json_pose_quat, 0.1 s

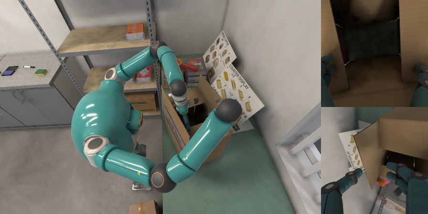R 578 -104 439, 23 59 -78, -84 -28 -46, 50, tips 0 -34 145, 12 33 147, -12 33 147. L 429 -34 290, 15 1 -99, 14 -99 1, 126, tips 0 91 135, 12 -90 136, -12 -88 137. Base. Camera 353 -531 1015, -6 63 -78, 100 -1 -9
{"right": {"position": [0.578, -0.104, 0.439], "rotation": [0.328, -0.797, 0.504, 0.064], "gripper": 0.050, "thumb": [0.000, -0.034, 0.145], "index": [0.012, 0.033, 0.147], "middle": [-0.012, 0.033, 0.147]}, "left": {"position": [0.429, -0.034, 0.290], "rotation": [0.001, 0.995, 0.072, 0.073], "gripper": 0.126, "thumb": [0.000, 0.091, 0.135], "index": [0.012, -0.090, 0.136], "middle": [-0.012, -0.088, 0.137]}, "base": [0.000, 0.000, 0.000]}

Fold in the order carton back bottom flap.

{"right": {"position": [0.613, -0.083, 0.460], "rotation": [0.355, -0.800, 0.483, 0.039]}, "left": {"position": [0.429, -0.034, 0.287], "rotation": [0.000, 0.995, 0.072, 0.072], "thumb": [0.000, 0.091, 0.136], "middle": [-0.012, -0.086, 0.138]}}
